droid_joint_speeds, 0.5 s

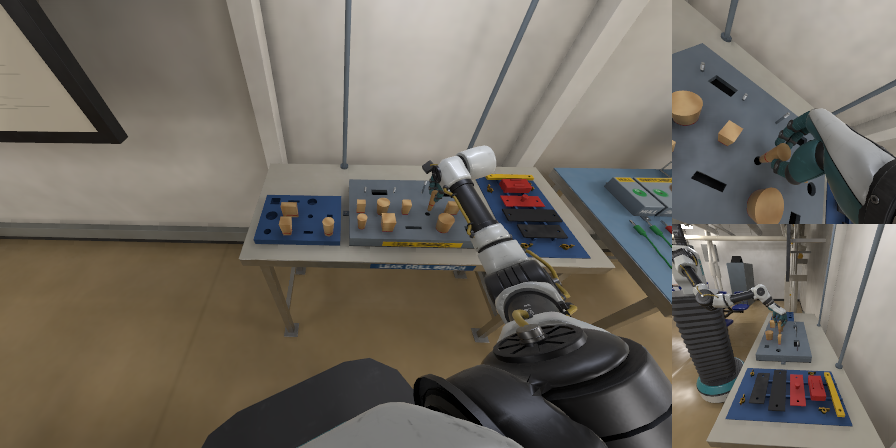R joints 21 44 78 31 -67 17, 507 -573 110, 0 0 -100, 91 -42 0, 17, tips 16 29 124, 24 61 125, 6 60 126, -10 43 56, -22 42 51. Torso joints 448. Base. Head -23 49. Camera 63 -38 672, 61 -25 -75, -39 -92 0

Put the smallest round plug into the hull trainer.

[0.00, -0.01, -0.02, 0.00, 0.02, -0.01, 0.98, -0.002, -0.007, 0.002, 0.001, 0.004, 0.001, 0.000, 0.004, 0.003, 0.000, 0.000, 0.000, 0.000, 0.000, 0.000, 0.000, 0.000, 0.000, 0.000, 0.00, 0.00]
